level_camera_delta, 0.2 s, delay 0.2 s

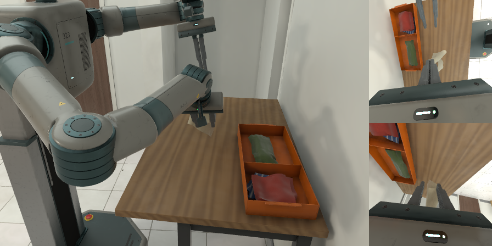R 66 427 847, 15 77 62, -99 8 14, 40. L 66 288 1009, 18 97 -16, -98 19 5, 2. Base. Camera 625, 0 45 89, 100 1 0

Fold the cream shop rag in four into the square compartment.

L500500500500500500498 B500500500
